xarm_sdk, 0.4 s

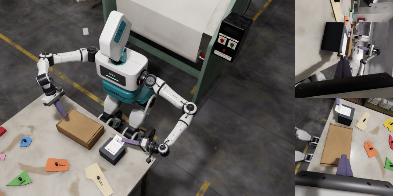R 523 -98 166, 9 42 -90, 100 0 10, 0. L 438 283 88, 16 -96 -23, 28 -18 94, 0. Base. Camera 1090 759 1513, -56 -29 -78, -51 86 5
right.set_servo_cartesian([522.6, -98.1, 166.0, 173.9, -25.1, 92.3])
right.set_gripper_position(0)
left.set_servo_cartesian([438.5, 283.1, 87.6, 103.8, 14.1, 13.0])
left.set_gripper_position(2)
base.move(0.0, 0.0, 0.0)

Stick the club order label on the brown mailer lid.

right.set_servo_cartesian([522.7, -98.1, 166.0, 174.0, -25.0, 92.3])
left.set_servo_cartesian([440.6, 282.2, 104.3, 104.1, 14.4, 13.0])
left.set_gripper_position(0)
